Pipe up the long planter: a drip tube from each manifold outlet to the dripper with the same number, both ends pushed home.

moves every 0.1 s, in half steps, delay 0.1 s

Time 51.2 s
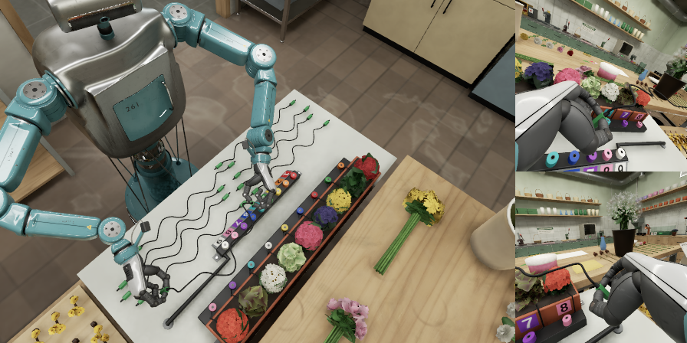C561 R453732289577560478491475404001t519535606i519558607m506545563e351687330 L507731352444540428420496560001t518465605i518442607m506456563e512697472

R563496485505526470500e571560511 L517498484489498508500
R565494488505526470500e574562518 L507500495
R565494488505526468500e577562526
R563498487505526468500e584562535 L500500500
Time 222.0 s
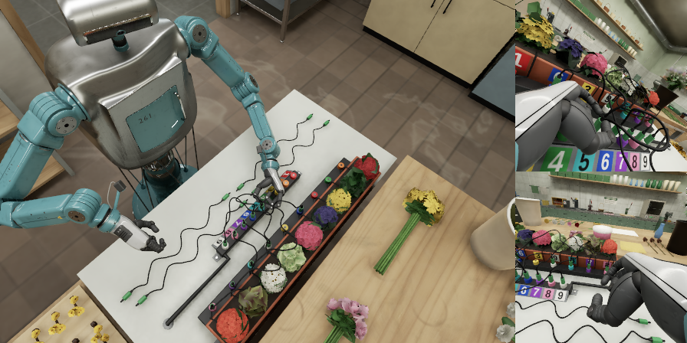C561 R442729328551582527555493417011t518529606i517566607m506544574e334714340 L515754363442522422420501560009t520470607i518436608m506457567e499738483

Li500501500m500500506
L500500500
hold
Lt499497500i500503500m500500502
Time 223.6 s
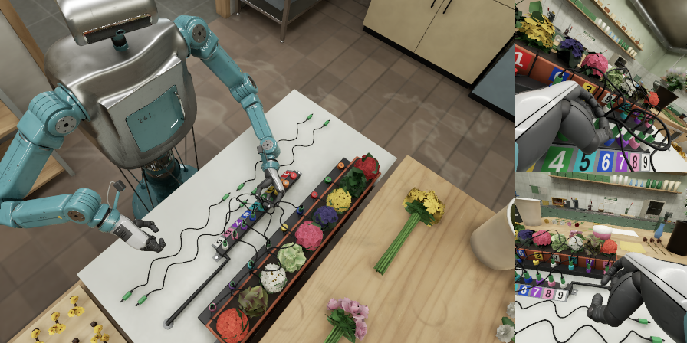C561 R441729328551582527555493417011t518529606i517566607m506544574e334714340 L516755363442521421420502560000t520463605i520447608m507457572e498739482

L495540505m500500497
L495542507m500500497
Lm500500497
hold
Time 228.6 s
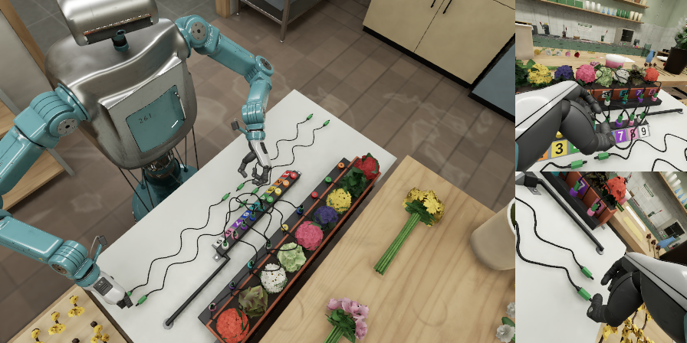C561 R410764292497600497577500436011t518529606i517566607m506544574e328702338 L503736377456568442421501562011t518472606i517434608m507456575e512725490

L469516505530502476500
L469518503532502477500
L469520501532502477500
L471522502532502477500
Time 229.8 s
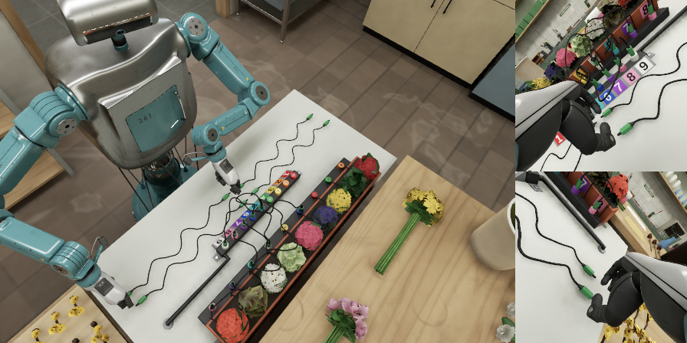C561 R410765292497600496577500437011t518529606i517566607m506544574e328702338 L487757381501600501424501565011t518472606i517434608m507456575e507725456

L498532500
hold
L500502500500500500500
hold
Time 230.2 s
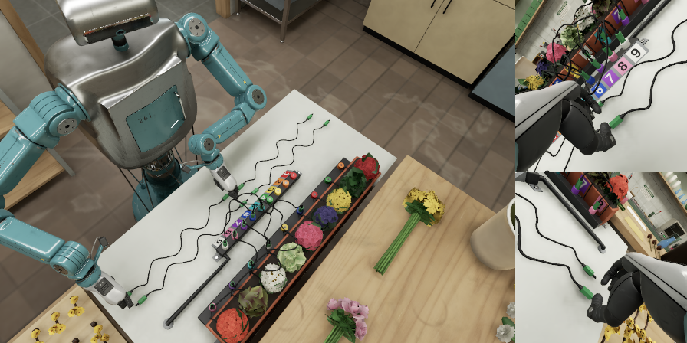C561 R410765292497600496577500437011t518529606i517566607m506544574e328702338 L486765381504600504424500565011t518472606i517434608m507456575e505727456

R500502500 L498502500
R502514500500502502500 L495512495
R502526500 L491524491
R502534500500502500500 L490532488
R500534500 L491536491
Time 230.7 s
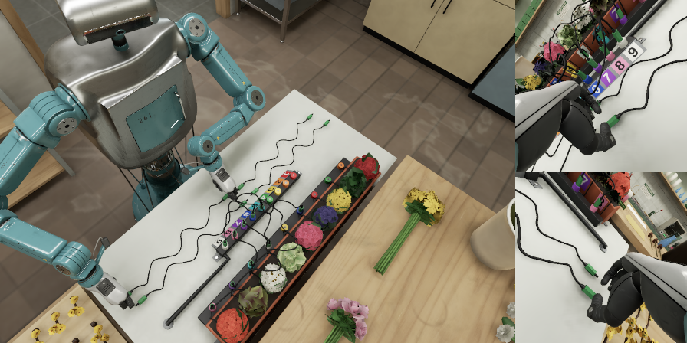C561 R410768292496600496577501436011t518529606i517566607m506544574e329705339 L485768380504600504424500565011t518472606i517434608m507456575e504728456

R500528500 L497530495e496504499
R500520500 L498522500
R500512500 L500510500
R500504500
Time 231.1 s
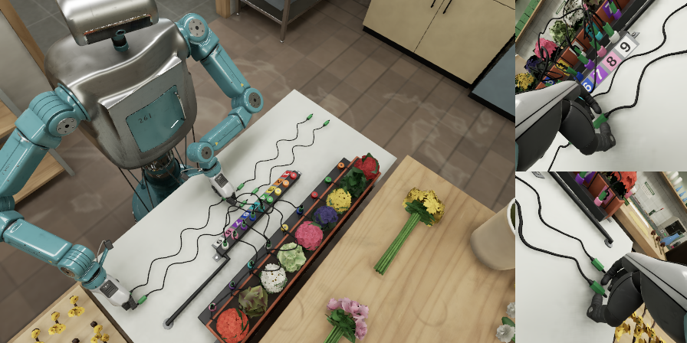C561 R410774292496600496577500436011t518529606i517566607m506544574e330709340 L484774379504600504424500565011t518472606i517434608m507456575e502729455

hold
hold
Rt500502500i500498500 Lt500498500i500503500
Rt500505500i501495500 Lt500496500i501505500
Lt500496500
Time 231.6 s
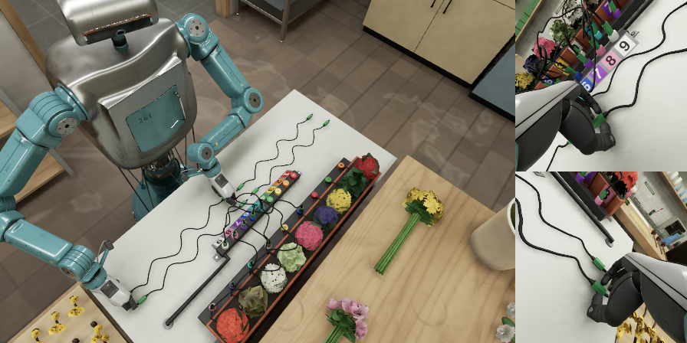C561 R411774292496600496577500436010t518529606i517565608m506544574e330710340 L483774379504600504424500565010t518471607i518435608m507456575e502730455

Ri501495500 Lt500497500i501505500
Ri500495500 Lt500498500i500505500
Rt500501500i500495500 Lt500498500i500505500
Rt500500499i500498499m500499500 Lt500499499i500503499m500500499
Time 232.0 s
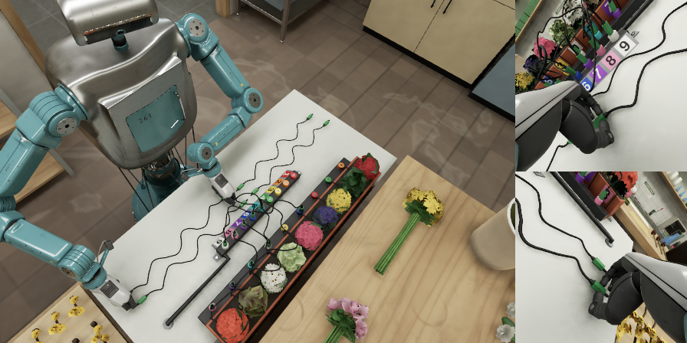C561 R411774292496600496577500436004t518533607i518560608m506544574e330710340 L484774379504600504424500565004t518467607i518441608m507456575e502730455

Rt501507495i502493495m500499497 Lt501491495i502509495m500500497
Rt502513492i503488492 Lt501485492i503515491
Rt502514492i503487492m500500497 Li503513493m500500497
Rt502515493i502485492m500500497 Lt501488495i502512494m500500497
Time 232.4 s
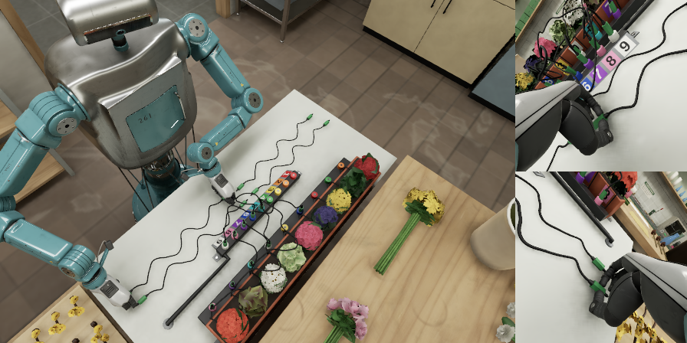C561 R411774292496600496577500436001t518535605i521558607m506543572e330710340 L483774379504600504424500565001t518466606i519443607m507456572e502730455

Rm500500497 Lt502488494m500500497
R500500500m500500497 L500502500t502487493i503513492m500500497
R500492500m500500497 L500492500t502486493i503514492m500500497
R500482500 L500482500
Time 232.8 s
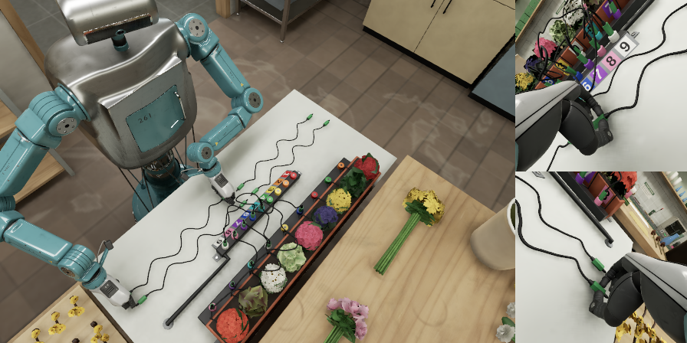C561 R411774292496600496577500436001t518534606i518558607m506543568e330709340 L483774379504600504424500565001t518466606i518443608m507456568e502729455

R500474500t501516491m500500497 L500474500t501485492i503515491m500500497
R500470500 L500470500t502484491i504516490m500500497
R500472500 L500472500
R500474500m500501498 L500474498t502483490i504517489m500499498
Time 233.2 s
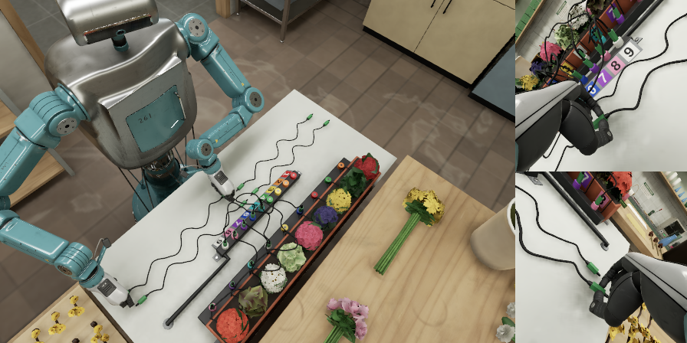C561 R410768292496600496576500436001t518535606i518557608m506543565e329706339 L483768379504600504424500565001t518466606i518443608m507456565e503728455

R500484500 L500484500
L500494500
hold
hold
hold
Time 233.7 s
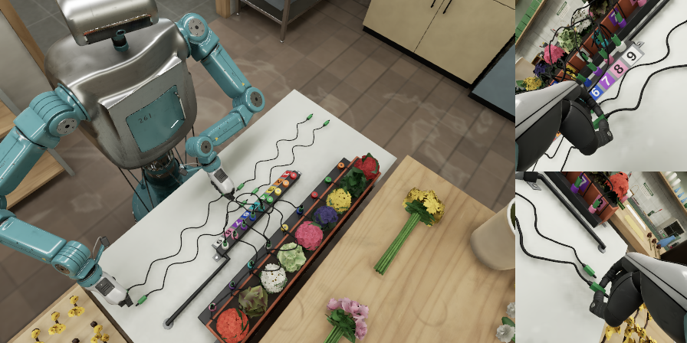C561 R410766292496600496577501436001t518535606i518557608m506544563e328703338 L484765379504600504424500565002t518466606i518443608m507455563e503727454

R509484507503502496500 L510484502496498501500
R518464513507502493500 L522462503492494501500
R531442523512500488500 L535440507486490500500e526482514
R540426530517500484500 L547424509480486499500e533476521
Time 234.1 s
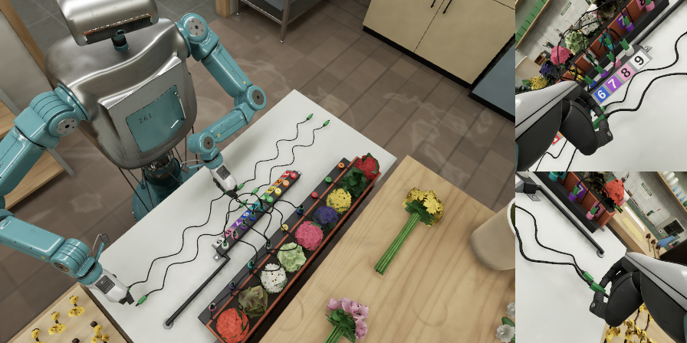C561 R413760294500600500576500435001t518535606i518557608m506544563e328702338 L486760379503600500422503563002t518466606i518443608m507455563e505727455

R551420536519500481500 L559420511474482500500e534478532
R558424543524500477500 L565428514471478502500e530482539
R563438548526502474500 L569440515469478501500
R567454549528502474500 L569452513470478499500
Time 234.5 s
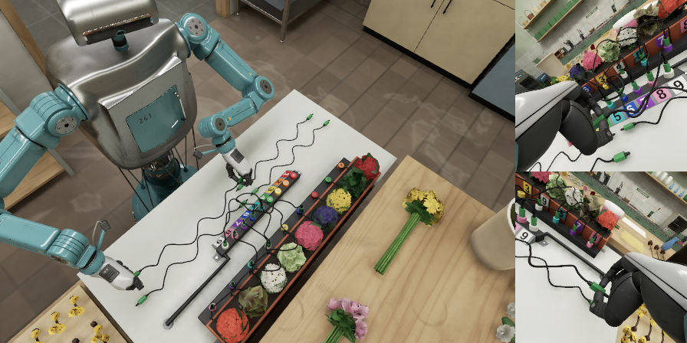C561 R425744303515598515576498435001t518535606i518557608m506544563e330700335 L499744381504598481414513550001t518466606i518443608m507455563e512722461

R569470551528502474500 L569466513470476499500
R569480551529500472500 L571476513470476499500
R569490551527500472500 L571484513470478499500
R569494549527502472500 L569490513470478499500
